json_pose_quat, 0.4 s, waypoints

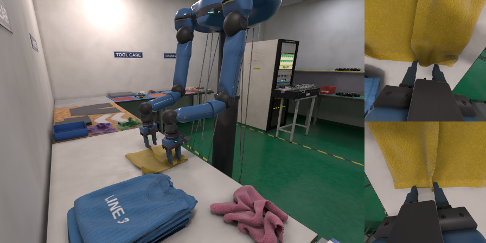R 425 -73 820, -9 -1 -100, 99 12 -9, 42. L 405 169 822, -9 -1 -100, -99 -12 9, 41. Base. Camera 830 895 1278, -52 -80 -29, -84 55 -1
{"right": {"position": [0.425, -0.073, 0.820], "rotation": [0.032, -0.661, -0.749, 0.035], "gripper": 0.042}, "left": {"position": [0.405, 0.169, 0.822], "rotation": [0.036, 0.748, -0.663, -0.031], "gripper": 0.041}, "base": [0.000, 0.000, 0.000]}

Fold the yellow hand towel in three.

{"right": {"position": [0.480, -0.068, 0.824], "rotation": [-0.013, -0.661, -0.750, -0.011], "gripper": 0.046}, "left": {"position": [0.459, 0.170, 0.827], "rotation": [-0.010, 0.748, -0.663, 0.009], "gripper": 0.046}}
